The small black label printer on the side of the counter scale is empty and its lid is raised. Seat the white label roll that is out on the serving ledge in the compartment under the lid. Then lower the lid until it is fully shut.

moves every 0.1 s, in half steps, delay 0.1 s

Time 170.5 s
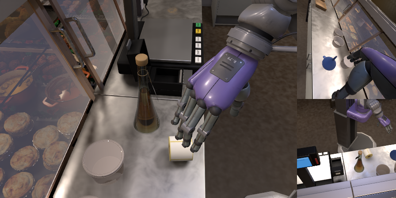C546 R524584313500600500422500438093t515490622i521603619m504605623r487605619l472601598e564549328

hold
Rt500498500i500502499
Rt500491498i500510495m500506497r500503499
Rt499482493i500518490m500513492r500507497l499506496
Rt499478487i500522484m500519487r500519488l499511492
Rt501481485i500516486m500518485r500520485l498517485
Rt499490490m500511490r500516486l498515484
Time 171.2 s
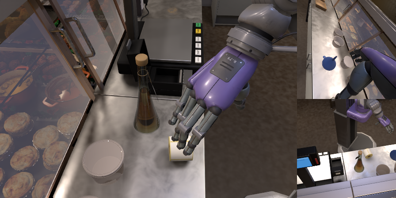C546 R524584313500600500422500438093t514470613i521624607m504621613r487618613l471609593e564548328

Rt501496494i500504494m500508492
Ri500502497m500505496r500506494
Ri500499501m500501500r500501499
R500504504498502500500t500503502i500495506m500495505r500495505l501496505
R497512512496506498500t500507505i500491508m500491508r500490508l502493509
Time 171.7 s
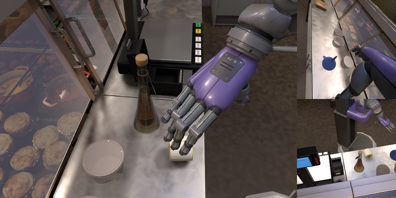C546 R524584313500600500422500438093t515463605i521629600m504631604r487631601l469622579e564548328

R494526527492512497500t500509508i500489509m500490509r500489509l503490510
R492544541487520495500t500511508i500489508m500489508r500489509l502490509
R491558553483526494500t500511507i500489508m500489508r500489508l501490508
R488564559479530494500t500510505i500489507m500489507r500489507l500491507
R488566561479532494500t500509505i500494504r500494503l500495504
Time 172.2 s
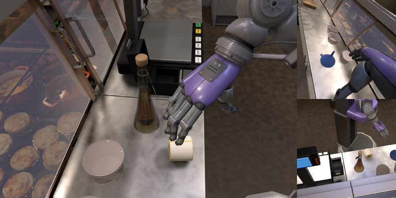C546 R523595322503599488413497451093t515477615i521613614m504615617r487614615l472608594e564557335

R488570563479532494500t500507502i500494503m500495503r500495503l500497502
R488570561481530492500t499505502m500497502l500499501
R488572561481532492500t500503501i500496502m500498501r500498501
R490574559479532494500t500512502i500491503m500494501
R491574557479532494500t500499499i500500501m500499500
